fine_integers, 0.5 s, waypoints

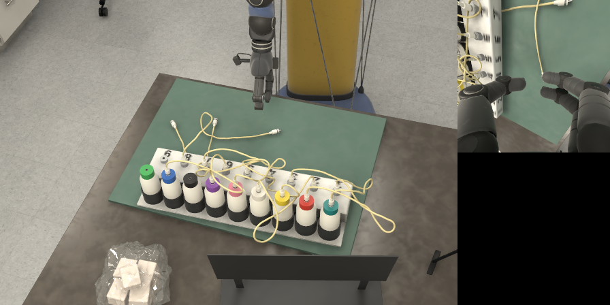R 766 -194 141, 34 -2 -94, -94 7 -34, 26, tips 0 -25 159, 15 24 161, -15 23 160. Base. Camera 2120 -38 1548, -63 -13 -77, -10 99 -8
76573,-19356,14077,-19559,21135,-3671,2603,0,-2504,15876,1517,2362,16052,-1517,2336,16006,0,0,0

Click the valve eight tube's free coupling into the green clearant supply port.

75969,-16099,11377,-26935,15520,-951,2644,0,-2515,15879,1517,2377,16062,-1517,2394,15999,-14,-4,-2
